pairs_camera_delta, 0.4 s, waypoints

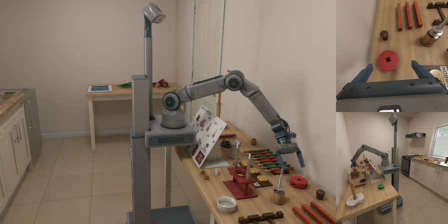R 649 283 1416, 17 92 -36, -96 7 -28, 110. Base. Camera 760, 1 -96 -29

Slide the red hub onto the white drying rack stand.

position x=+11 y=+11 z=+7 rotation rx=-0.7 ry=-0.4 rz=-0.5 | base forward=+0 left=+0 turn_left=+0.0
